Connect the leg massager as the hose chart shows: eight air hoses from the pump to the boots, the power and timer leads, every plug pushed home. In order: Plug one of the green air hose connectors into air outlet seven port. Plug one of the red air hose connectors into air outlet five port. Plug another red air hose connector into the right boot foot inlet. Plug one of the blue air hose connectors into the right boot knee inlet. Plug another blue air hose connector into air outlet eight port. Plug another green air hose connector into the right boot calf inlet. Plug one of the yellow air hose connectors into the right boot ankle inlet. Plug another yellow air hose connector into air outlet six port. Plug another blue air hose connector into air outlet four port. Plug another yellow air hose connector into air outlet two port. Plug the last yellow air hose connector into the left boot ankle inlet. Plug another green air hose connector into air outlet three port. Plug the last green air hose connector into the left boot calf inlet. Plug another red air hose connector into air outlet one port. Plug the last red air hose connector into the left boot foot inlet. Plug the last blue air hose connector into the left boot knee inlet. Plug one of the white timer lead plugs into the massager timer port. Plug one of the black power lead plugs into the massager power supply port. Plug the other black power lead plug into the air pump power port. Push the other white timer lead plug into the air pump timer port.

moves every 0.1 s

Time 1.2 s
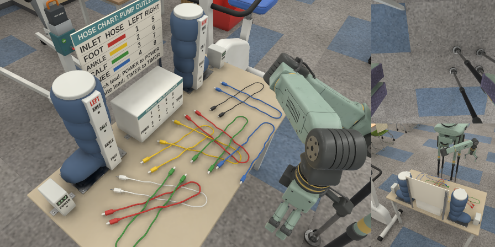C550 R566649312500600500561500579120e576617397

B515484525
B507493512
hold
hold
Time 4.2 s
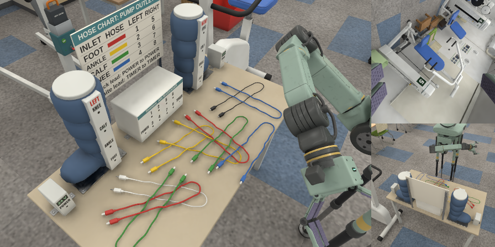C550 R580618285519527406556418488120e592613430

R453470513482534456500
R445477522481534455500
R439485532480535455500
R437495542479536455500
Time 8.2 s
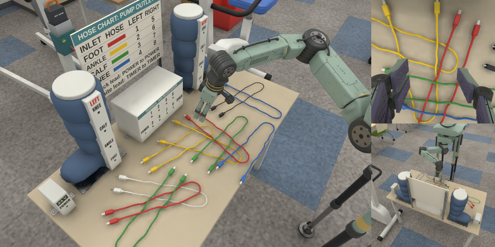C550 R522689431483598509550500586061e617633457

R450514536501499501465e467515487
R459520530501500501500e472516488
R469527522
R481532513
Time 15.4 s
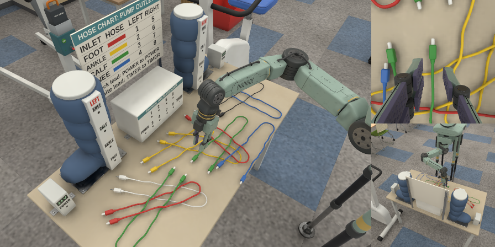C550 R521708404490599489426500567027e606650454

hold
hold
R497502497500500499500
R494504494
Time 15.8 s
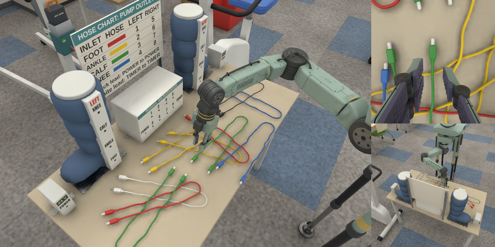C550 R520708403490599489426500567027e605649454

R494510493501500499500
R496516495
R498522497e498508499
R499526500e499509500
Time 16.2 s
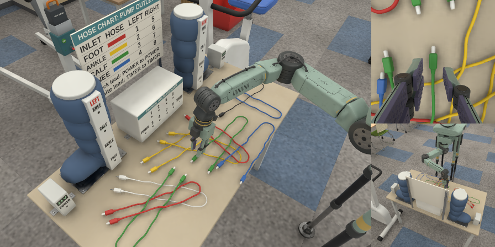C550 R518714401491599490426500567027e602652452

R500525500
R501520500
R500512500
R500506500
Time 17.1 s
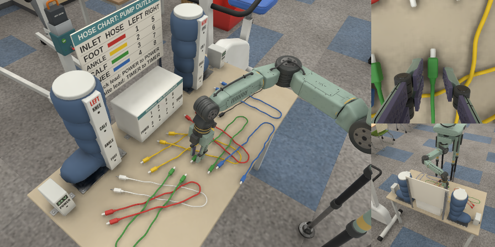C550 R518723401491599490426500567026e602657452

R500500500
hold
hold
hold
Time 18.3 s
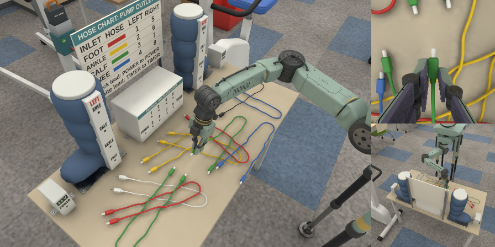C550 R518709402490599490429500570013e603651453

R492452519498519501500
R488465529498528502500
R484479537498536503500e509489504
R482493543499541504500e509491504
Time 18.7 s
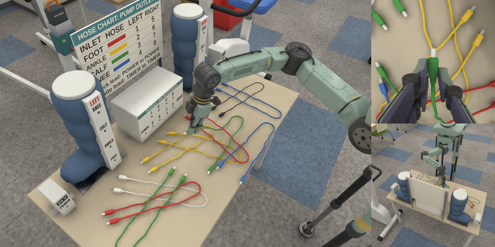C550 R512696415483598493466501594013e606643454

R481501545500544505500e507494503
R480505545500545506500e503496501
R480507543501543506500e498496498
R481510542502541505500e494499496
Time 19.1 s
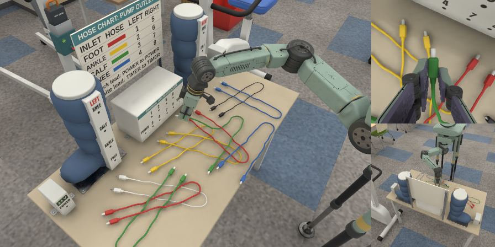C550 R504698434475597507529501596013e607641454

R482517536502534504500e489504494
R483526528502525503500
R486532519501515502500
R489534511501507501500
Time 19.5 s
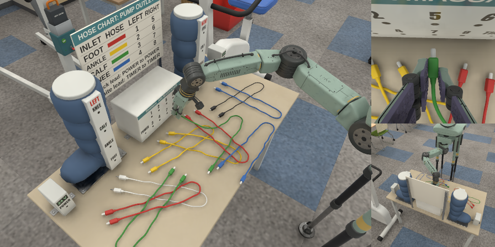C550 R498709445476596516558501582013e602645451

R493528507
R495518502
R498508501
hold
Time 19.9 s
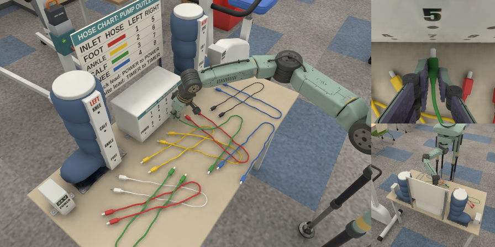C550 R496715446476596517558500581013e600650451

R500501500
hold
hold
hold
R499500501
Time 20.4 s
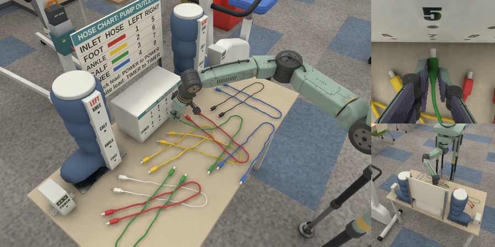C550 R496715446476596517558500581013e600650451

R496500502e496497497
R493500504
R491499506
R490500507
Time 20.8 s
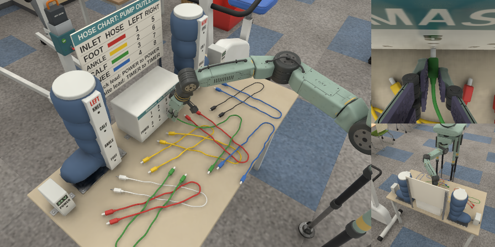C550 R493715448476596517558500581013e598650449

R491500506
R491500506
R492500505
R493500505
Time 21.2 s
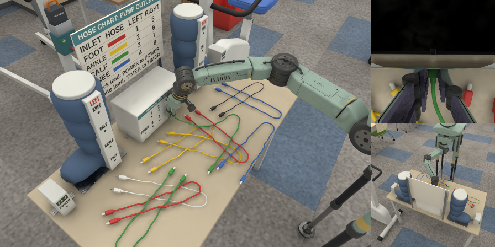C550 R491715450477596516558500581013e595651447

hold
hold
R498500501
R500500500
R501500499
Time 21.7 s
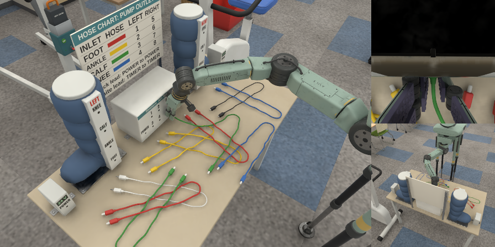C550 R491715450476596517558500581013e595651447

R502500499
hold
hold
R502500499500500500514
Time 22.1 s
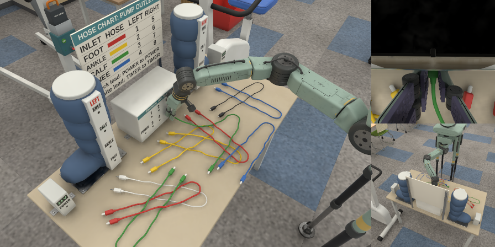C550 R491715450476595517558500581013e596651448

hold
hold
hold
hold
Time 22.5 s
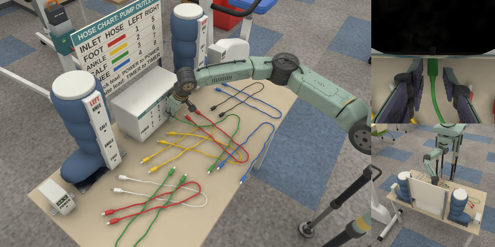C550 R492715450476595517558500581027e596651448

hold
R500499499
R501496498
R504490497
R512476495500501499500e509483505
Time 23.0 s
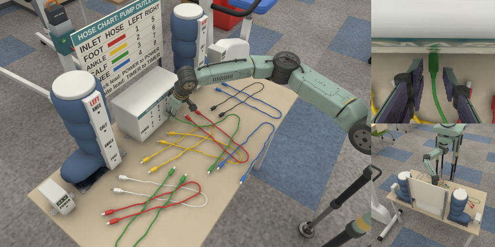C550 R493713448476596517558500581027e597650448

R520465493499503499500e514475508
R531465497498507498500
R539475502497512497500
R538497509497514496500
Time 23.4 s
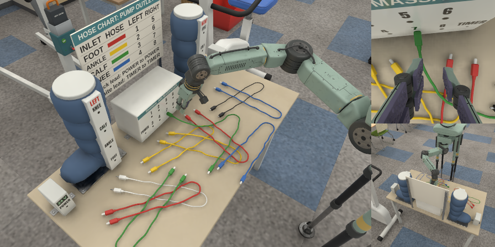C550 R506700448480596517568501573027e606641453

R532517511497513496500
R520524509497508497500
R508518504498504498500e505505503
R503509501
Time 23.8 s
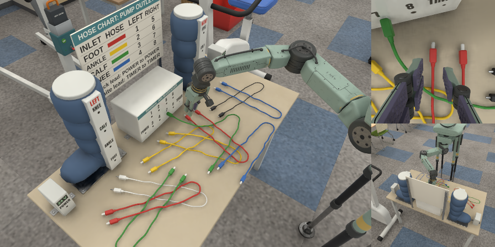C550 R514708451485598516575500566027e611643457

hold
hold
hold
R497502503
R494504505501500501500
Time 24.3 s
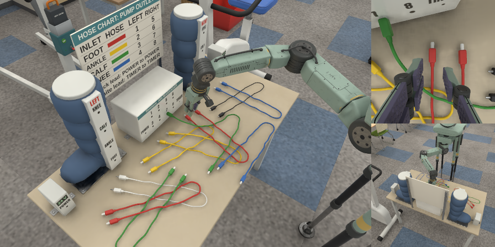C550 R513708451486598516575500566027e611643457

R495510505
R497516503
R499522501
R499526500
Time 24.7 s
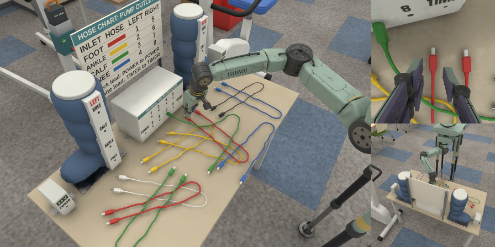C550 R512715453485597517575500566027e610647457

R500524500
R500519500e499508500
R500512500e500503500
R500507500e500502500
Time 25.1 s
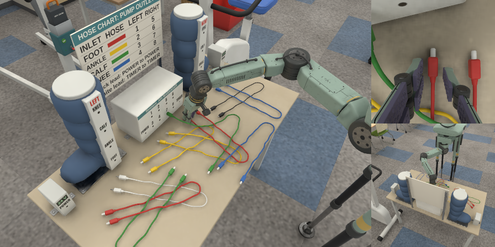C550 R512723453485597517575500566027e609651457

hold
hold
hold
R500500500500500500479
hold
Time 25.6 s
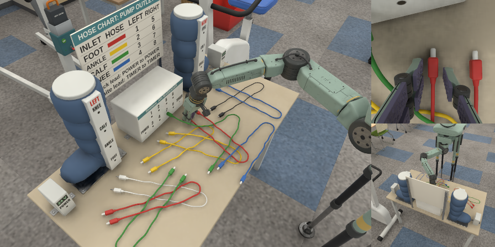C550 R512724453485597517575500566027e609651457

hold
hold
hold
hold
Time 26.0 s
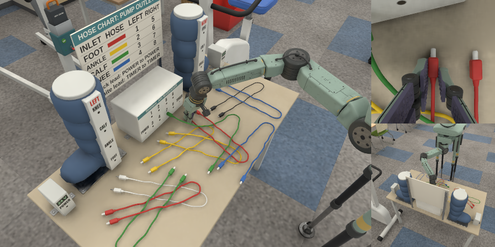C550 R512724453485597517575500566013e609651457

hold
hold
R500498500
R500494500
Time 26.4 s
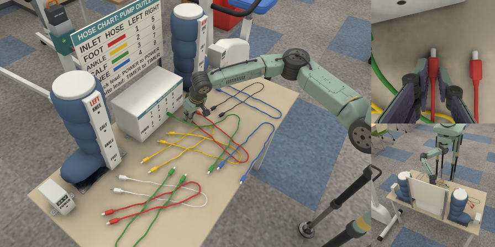C550 R512724453485597517575500566013e609651457

R500484500
R499470499
R495458496501497500500e497477496
R487453490502493501500e494475493
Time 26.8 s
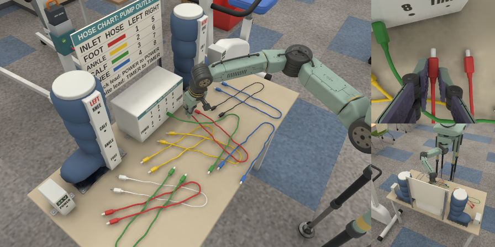C550 R511712452484597517574500567013e609646456

R478459486503489502500e486481489
R469473486503486503500e482491487
R469487490502488503500e481498487
R476496495502492503500
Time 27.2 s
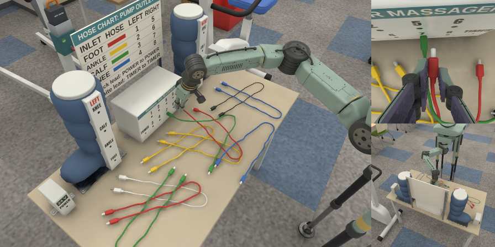C550 R500700447478596517561500579013e602641451

R487500499501496502500
hold
R499500500
hold
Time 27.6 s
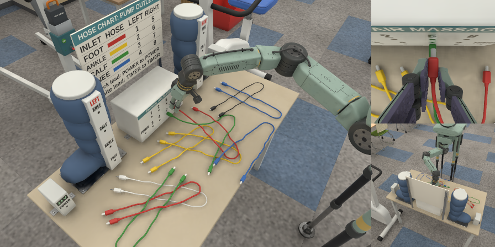C550 R496700446476596517559500581013e600641450

hold
hold
R498500501
R495500503500499500500
R493500504
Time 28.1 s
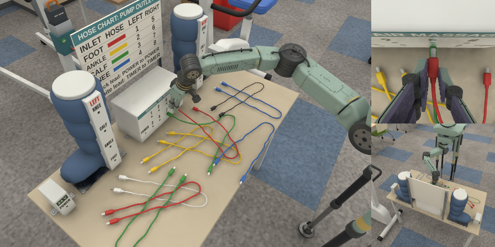C550 R495700447476596517558500581013e600642449

R492500505
R490500506
R491500507
R491500506
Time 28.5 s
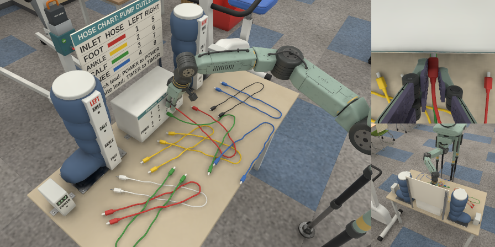C550 R492700449477596516558500581013e596643447

R492500505
R493500505
hold
hold
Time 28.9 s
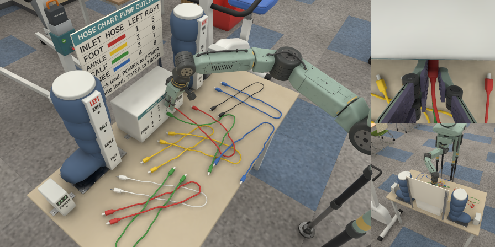C550 R491700450477596516558500581013e595643446

R497500501
R499500500
R500500500
R501500499
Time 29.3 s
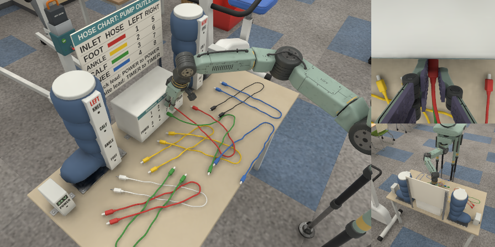C550 R491700450476596517558500581013e596643447

hold
hold
R501500499500500500514
hold
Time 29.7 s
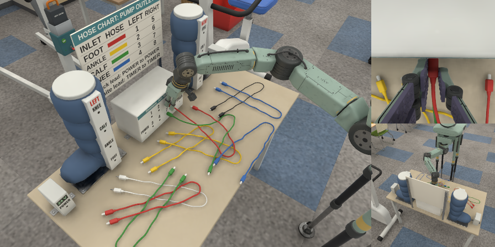C550 R491700450476595517558500581015e596643447

hold
hold
hold
hold
R500499500
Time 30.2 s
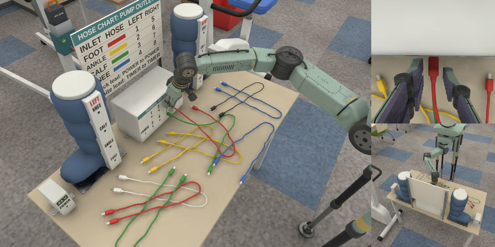C550 R491700449476595517558500581027e596643447

R502495498
R506490497
R514481496500500499500e510485505
R521476496499501498500e517482508
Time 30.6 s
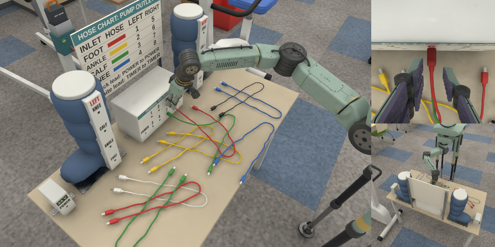C550 R495694448476596517558500581027e599640448

R528482506498501497500e521487512
R534494518496502495500e525495515
R539504531495503494500e528500517
R542511536495504493500
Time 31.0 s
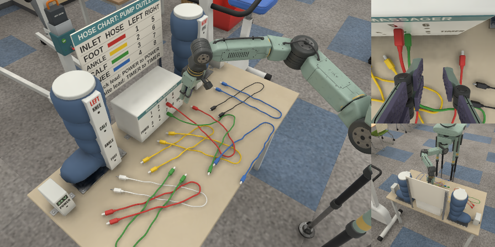C550 R510692457483598513561500579027e609637454

R539518535495504493500
R531523527496502494500
R521529518497502496500
R511530509e506512505
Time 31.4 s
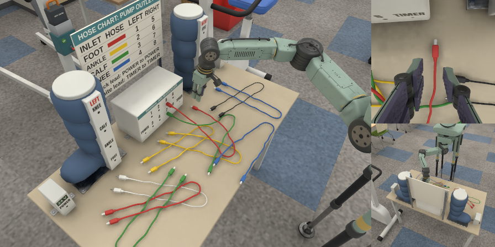C550 R522702467490599508564500577027e618642460

R504523503
R501513501
R500506500
hold
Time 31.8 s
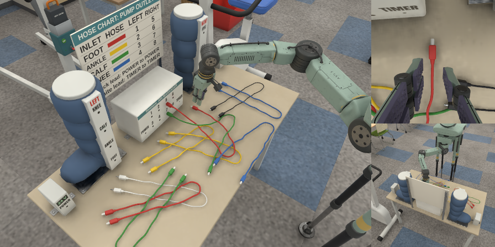C550 R523708467490599508564500577027e619645461

hold
hold
R497501502
R494504505
R494510504
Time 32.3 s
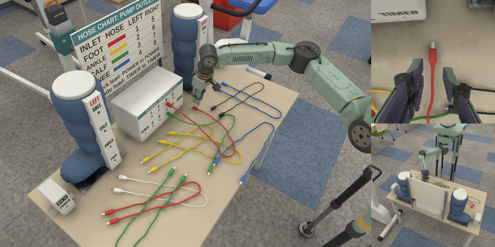C550 R521709468490599508564500577027e618646460

R496516502
R499522501
R500526501e499511501
R500524500e499508500
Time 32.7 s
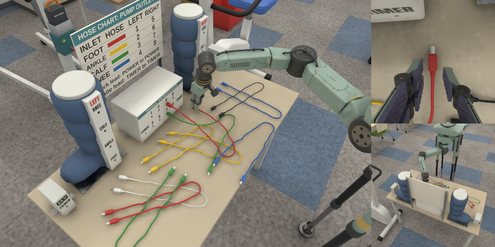C550 R520718469490599508564500577027e616650460

R500519500
R500513500
R500506500
hold
